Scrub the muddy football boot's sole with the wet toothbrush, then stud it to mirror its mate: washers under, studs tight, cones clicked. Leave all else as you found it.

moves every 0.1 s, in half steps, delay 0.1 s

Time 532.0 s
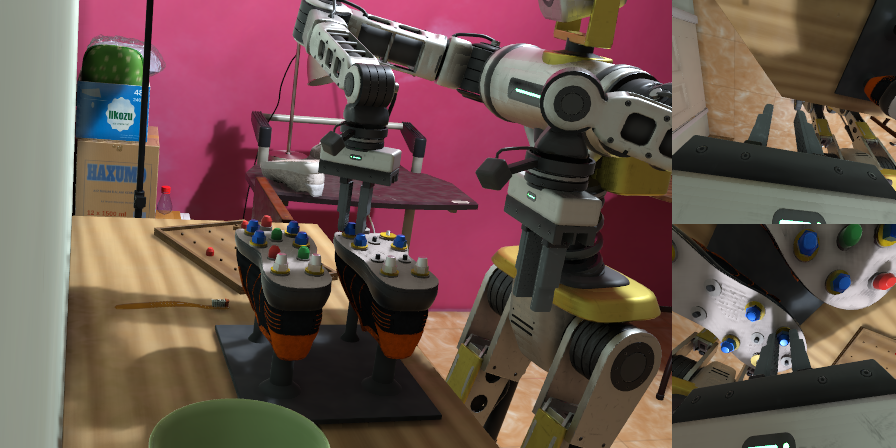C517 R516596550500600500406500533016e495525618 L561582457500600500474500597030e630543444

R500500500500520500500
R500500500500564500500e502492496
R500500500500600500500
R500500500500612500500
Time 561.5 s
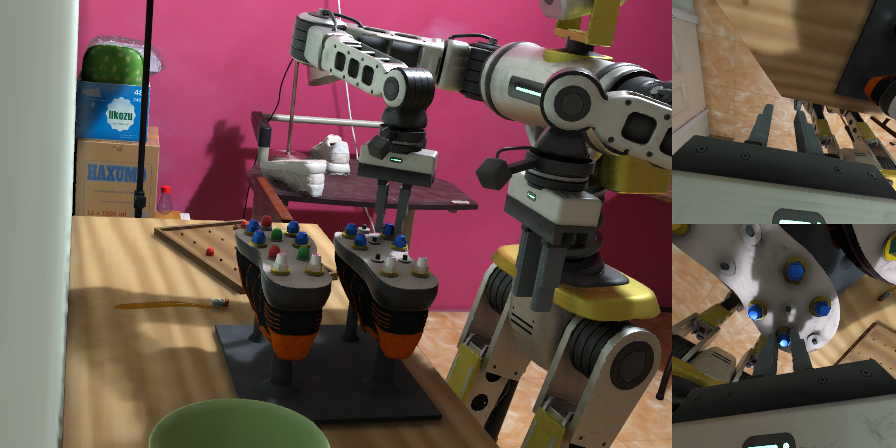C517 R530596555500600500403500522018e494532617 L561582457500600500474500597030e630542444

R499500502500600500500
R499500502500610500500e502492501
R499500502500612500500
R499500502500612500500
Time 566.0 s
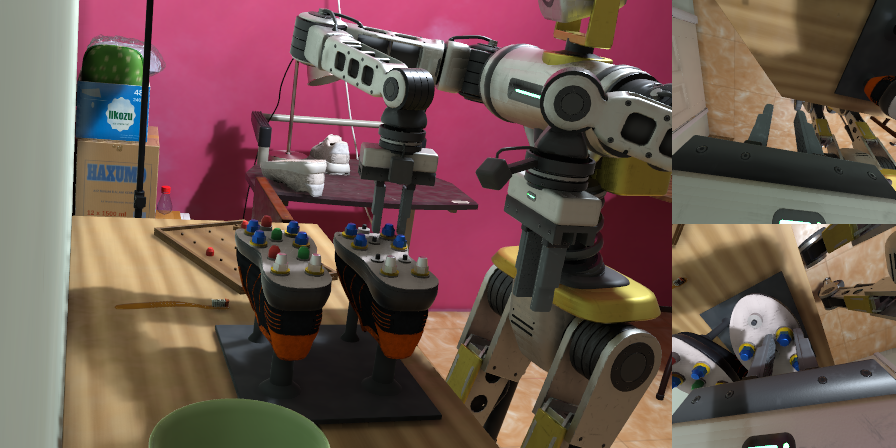C517 R530596555500600500598500519027e494532617 L561582457500600500474500597030e630543444

R500500500500388500500
R500500500500388500500
R500500500500390500500e500496500
R500500500500390500500
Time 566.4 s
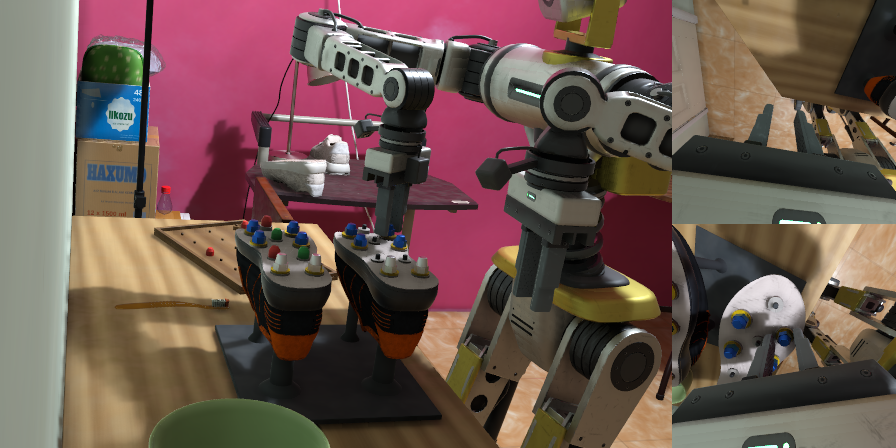C517 R530596555500600500551500586027e494532617 L561582457500600500474500597030e630543444

R500498500500390500500
R500500500500390500500
R500500500500390500500
R500500500500388500500e501496498
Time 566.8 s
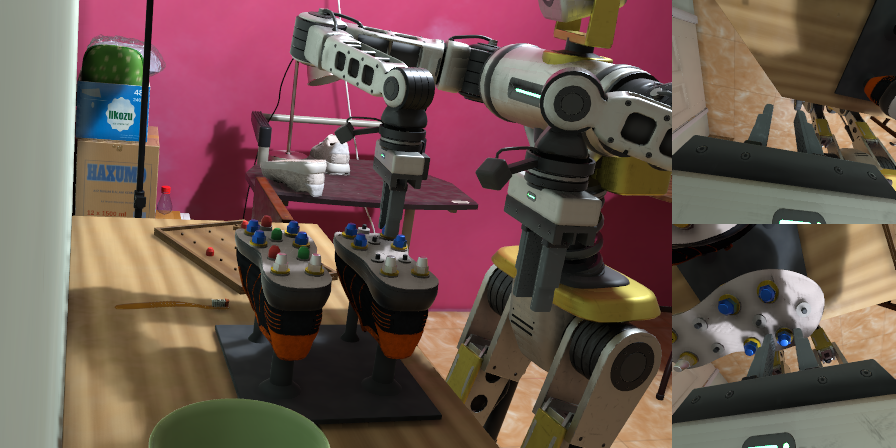C517 R530596555500600500471500596027e494532617 L561582457500600500474500597030e630543444

R500500500500388500500
R500500500502390501500
R500500500502390501500
R500500500500390500500
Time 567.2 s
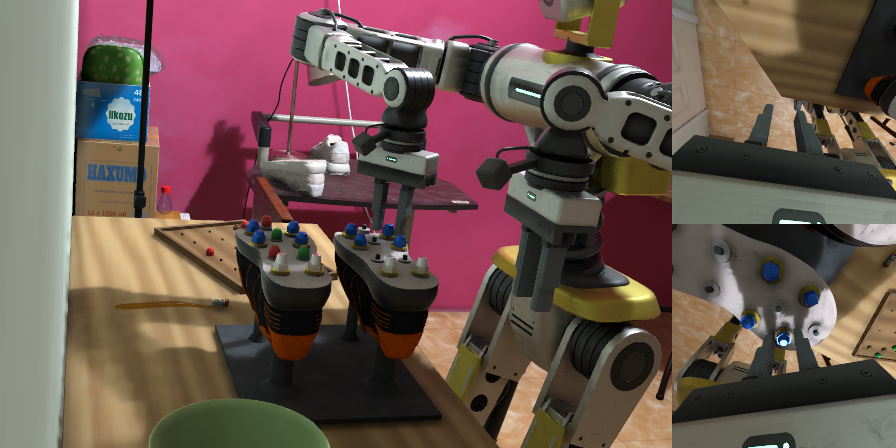C517 R530596555500600500409500542027e494532616 L561582457500600500474500597030e630543444

R500500500500414500500
R500500500500458500500
hold
hold
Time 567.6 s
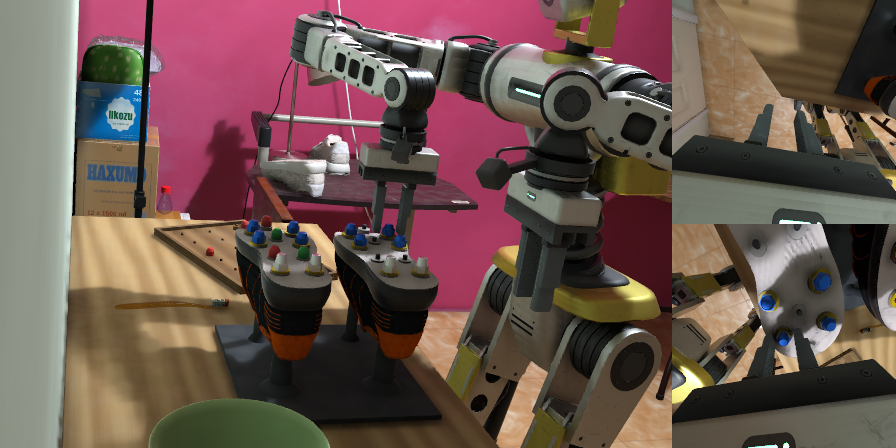C517 R530596555500600500401500483027e494533616 L561582457500600500474500597030e630543444

R500500500500502500473
hold
hold
hold
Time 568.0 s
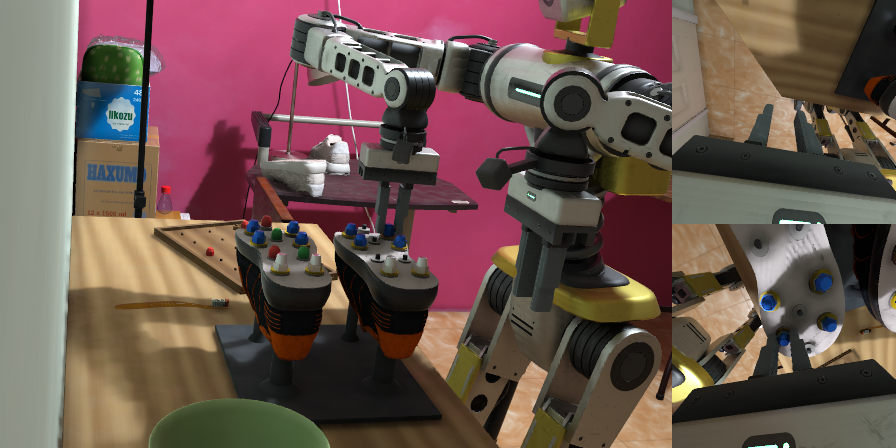C517 R530596555500600500401500483016e494533616 L561582457500600500474500597030e630543444

R498500499500508500500
R498500499500546500500e500494500
R500500500500588500500
R500500500500608500500
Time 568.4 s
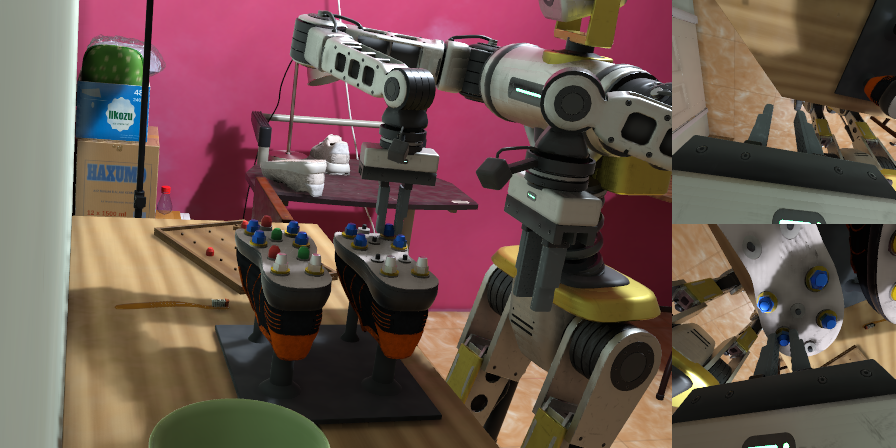C517 R530596555500600500400500498016e494532616 L561582457500600500474500597030e630543444

R500500500500610500500
R500500500500610500500e500494500
R500500500500610500500 Le500504500
R500500500500610500500
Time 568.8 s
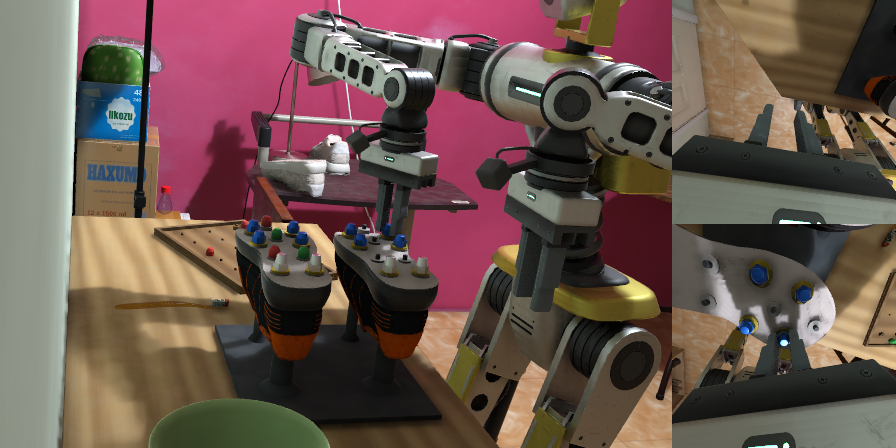C517 R530596555500600500431500572016e494532616 L561582457500600500474500597030e630542444

R500500500500612500500
R500500500500612500500
R500500500500610500500e500494500
R500500500500610500500
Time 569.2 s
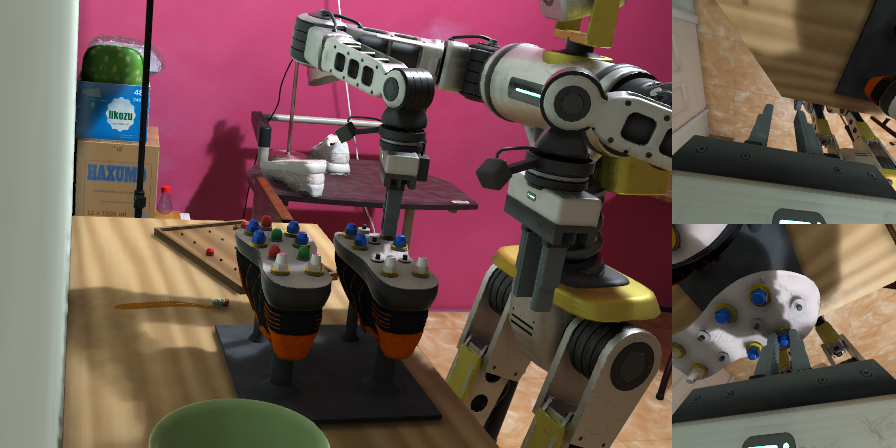C517 R530596555500600500508500600016e494533617 L561582457500600500474500597030e630543444

R500500500500610500500
R500500500500610500500
R500500500500612500500
R500500500500612500500e500496500
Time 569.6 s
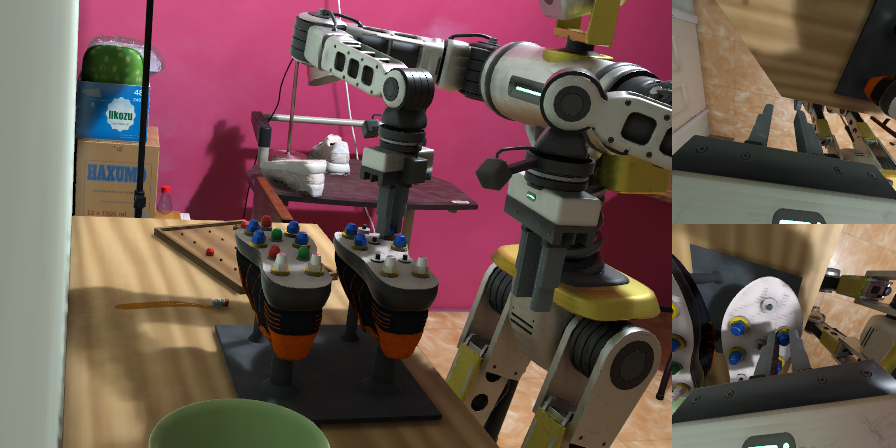C517 R530596555500600500579500561016e494532617 L561582457500600500474500597030e630542444

R500500500500610500500
R500500500500610500500
R500500500500612500500e502496496
R500500500500612500500
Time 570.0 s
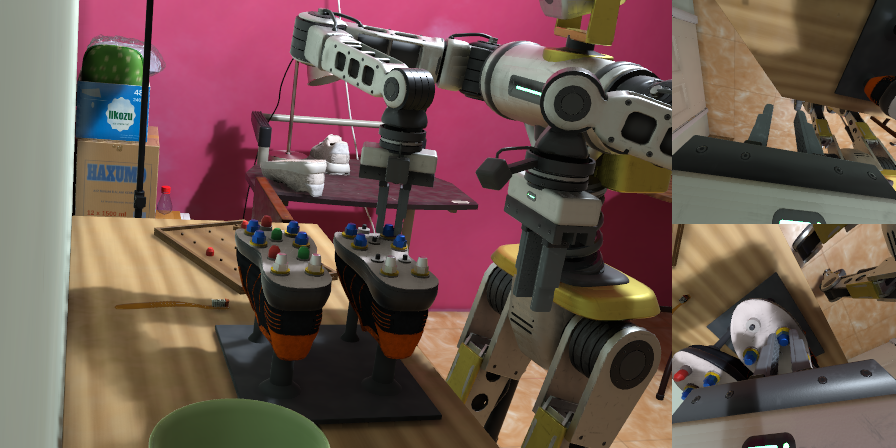C517 R530596555500600500598500482016e494532617 L561582457500600500474500597030e631542444

R500500500500610500500
R498500499500610500500
R498500499500610500500e501496498
R498500499500610500500
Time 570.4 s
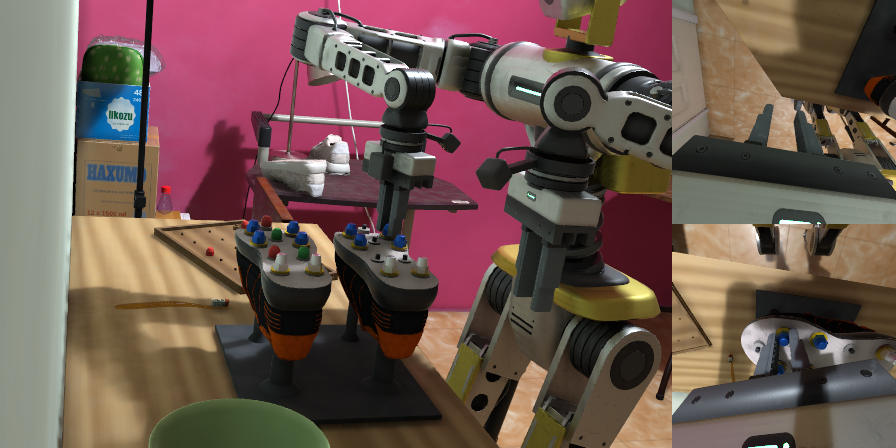C517 R530596555500600500552500414016e494532617 L561582457500600500474500597030e630542444

R498500499500612500500
R498500499500612500500e501496498
R498500499500604500500
R498500499500564500500
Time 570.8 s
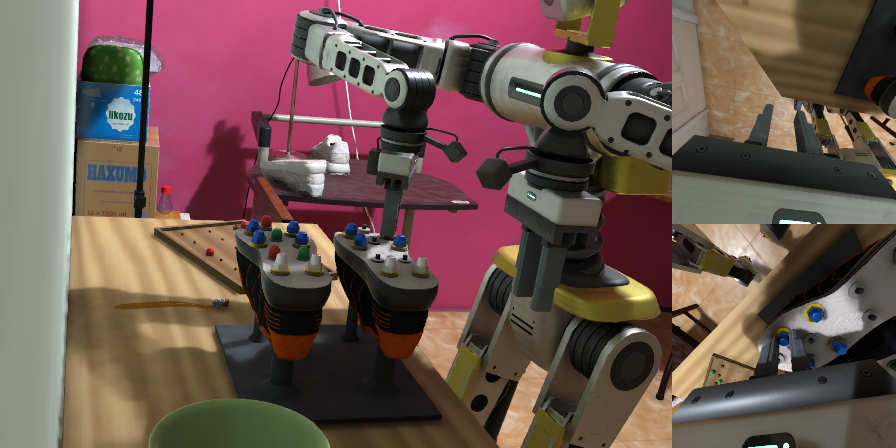C517 R530596555500600500471500404016e494531616 L561582457500600500474500597030e630543444

R498500499500522500500
hold
hold
R498500499500500500511
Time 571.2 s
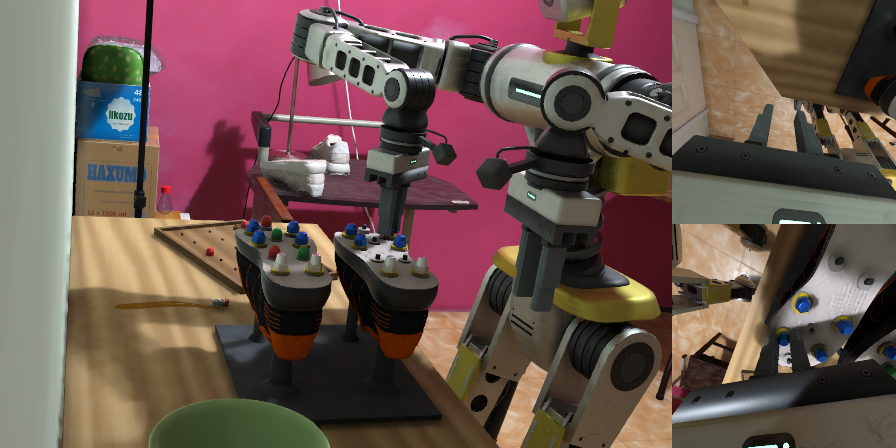C517 R530596555500600500445500417016e494531616 L561582457500600500474500597030e630543444

hold
hold
hold
R502500501500492500500
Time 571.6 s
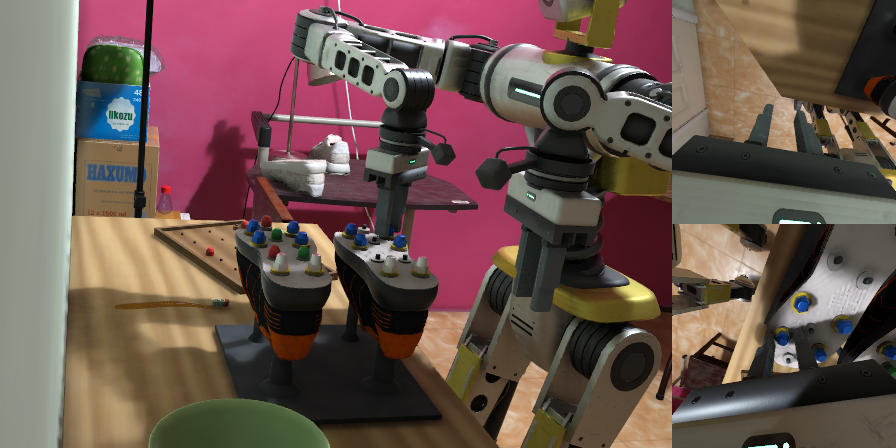C517 R530596555500600500444500417027e494531616 L561582457500600500474500597030e630543444

R502500501500452500500
R500500500500410500500
R500500500500394500500
R500500500500390500500e500500500
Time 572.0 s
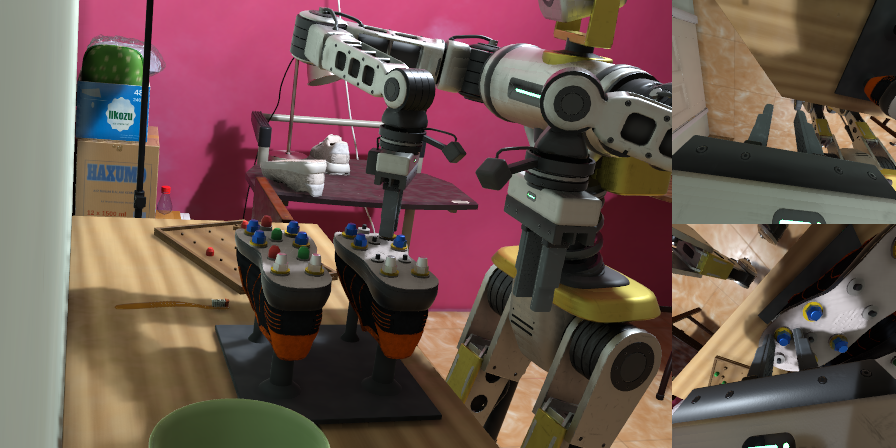C517 R530596555500600500487500401027e494531616 L561582457500600500474500597030e630543444

R500500500501390498500
R500500500500390500500
R500500500500390500500e500498500
R500500500500390500500
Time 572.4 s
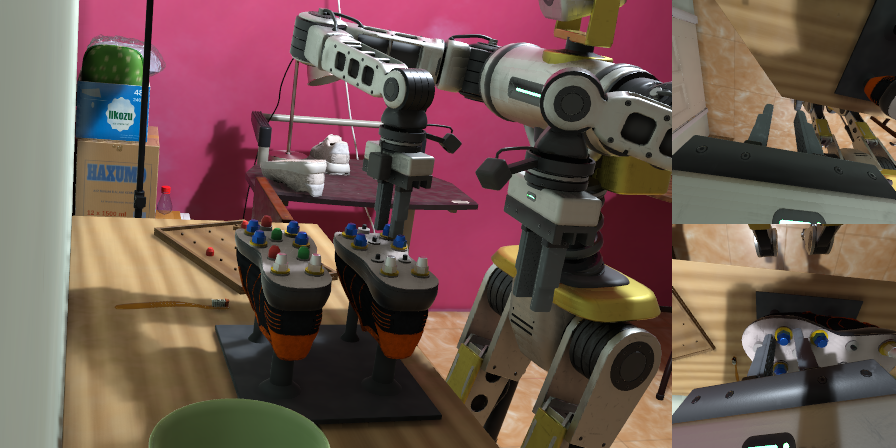C517 R530596555500600500565500424027e494532616 L561582457500600500474500597030e630543444

R500500500500390500500
R500500500500390500500
R500500500500390500500e500498500
R500500500500390500500
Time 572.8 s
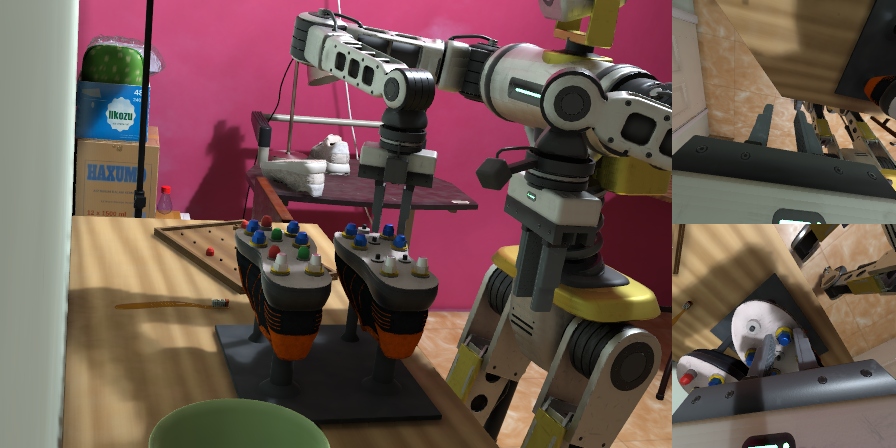C517 R530596555500600500600500497027e494532616 L561582457500600500474500597030e630543444

R500500500500390500500
R500500500500390500500
R500500500500390500500
R500500500500390500500e500498500
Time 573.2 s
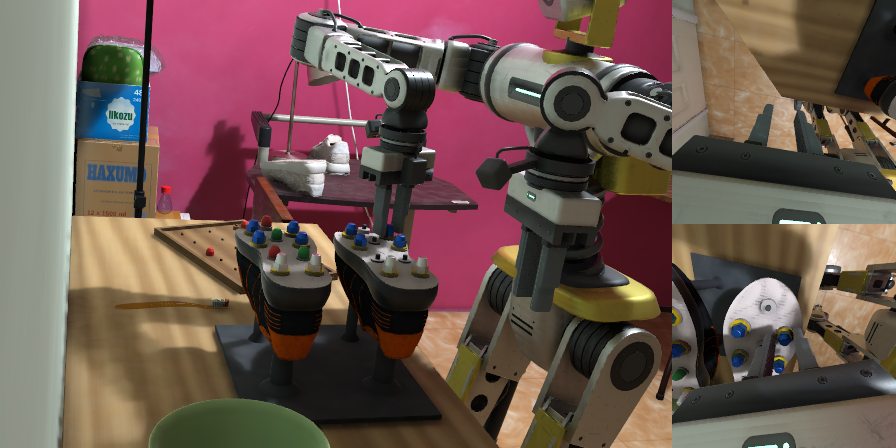C517 R530596555500600500569500572027e494532616 L561582457500600500474500597030e630543444

R500500500500390500500
R500500500500390500500
R500500500500390500500
R498500499500396500500
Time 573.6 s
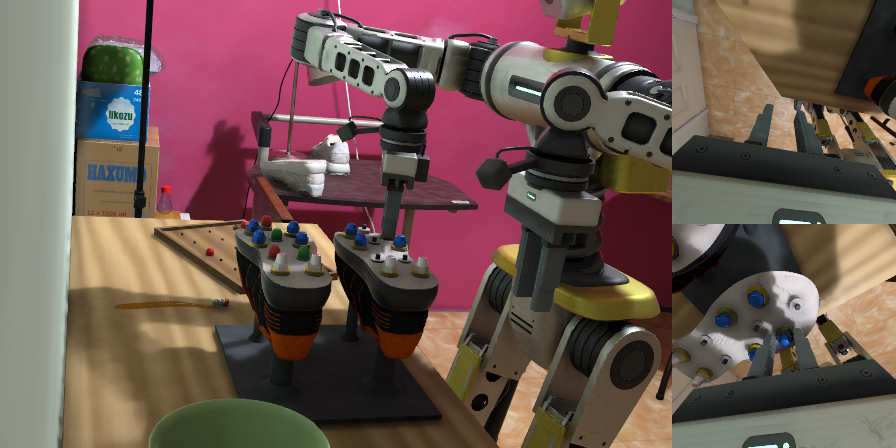C517 R530596555500600500493500600027e494532617 L561582457500600500474500597030e630542444

R500500500500436500500
R500500500500478500500
hold
hold
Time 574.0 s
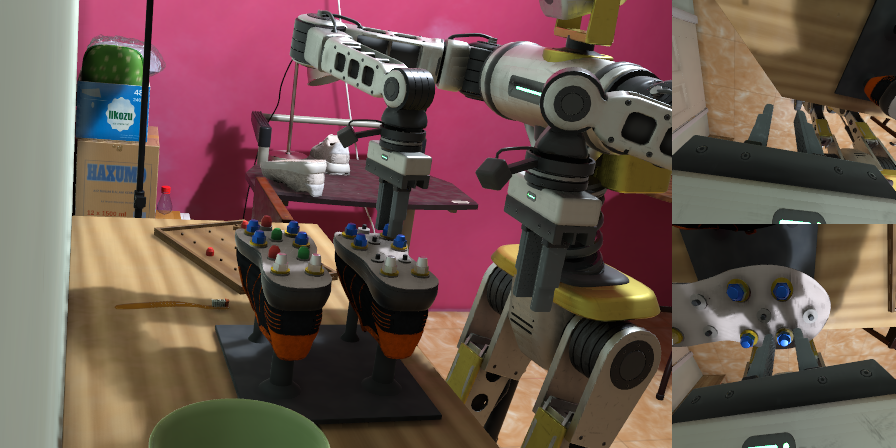C517 R530596554500600499455500589027e494533617 L561582457500600500474500597030e630542444

R500500500500502500473
hold
hold
hold
R500500500500508500500
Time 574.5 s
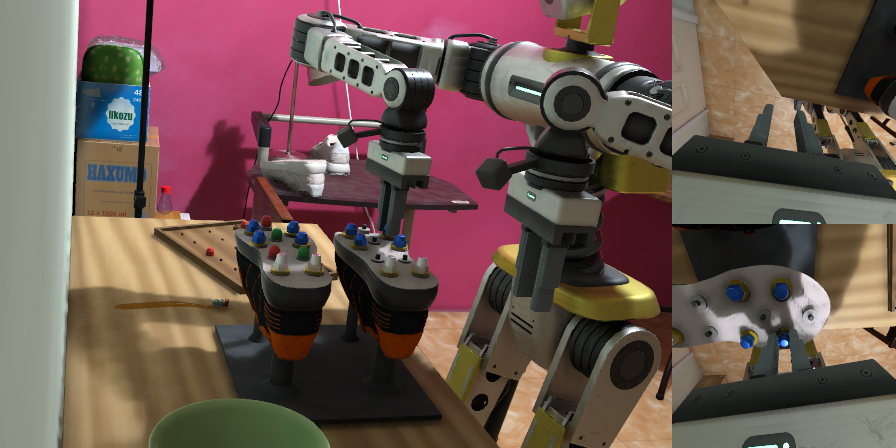C517 R530596555500600500456500590016e494533617 L561582457500600500474500597030e630542444

R500500500503548499500e501490498
R500500500503590499500
R500500500500610500500
R500500500500616500500
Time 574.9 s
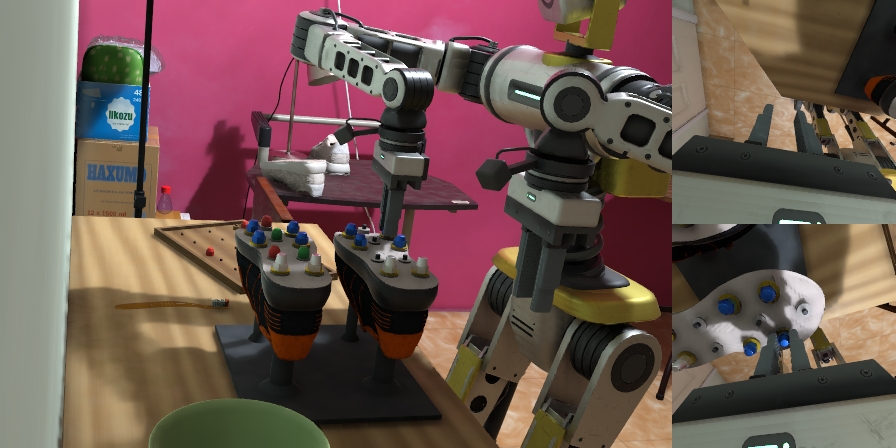C517 R530596555500600501489499599016e494532617 L561582457500600500474500597030e630544444

R500500500500616500500
R500500500500614500500
R500500500500614500500
R500500500500614500500
